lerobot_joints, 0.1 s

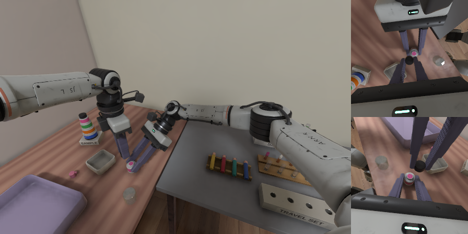R joints 78 31 -93 64 -45 64 -85, 538 -47 24, -14 75 -65, 98 18 0, 35. L joints 107 -9 -122 48 -54 78 151, 554 -29 88, 0 1 -100, -98 -22 0, 27. Torso joints 296. Base. Camera 150 -39 483, 74 -36 -56, -43 -90 0
{"right_j1.pos": 77.6, "right_j2.pos": 31.3, "right_j3.pos": -92.6, "right_j4.pos": 64.0, "right_j5.pos": -44.7, "right_j6.pos": 64.0, "right_j7.pos": -84.8, "right_grip.pos": 27, "left_j1.pos": 107.1, "left_j2.pos": -8.8, "left_j3.pos": -122.3, "left_j4.pos": 48.0, "left_j5.pos": -53.8, "left_j6.pos": 78.1, "left_j7.pos": 150.5, "left_grip.pos": 21, "t1.pos": 295.7, "forward.pos": 0.0, "left.pos": 0.0, "turn_left.pos": 0.0}

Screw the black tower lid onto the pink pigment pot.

{"right_j1.pos": 77.3, "right_j2.pos": 31.2, "right_j3.pos": -92.6, "right_j4.pos": 63.8, "right_j5.pos": -44.8, "right_j6.pos": 63.9, "right_j7.pos": -85.0, "right_grip.pos": 20, "left_j1.pos": 106.3, "left_j2.pos": -11.2, "left_j3.pos": -122.5, "left_j4.pos": 45.1, "left_j5.pos": -53.0, "left_j6.pos": 78.5, "left_j7.pos": 154.9, "left_grip.pos": 14, "t1.pos": 295.7, "forward.pos": 0.0, "left.pos": 0.0, "turn_left.pos": 0.0}
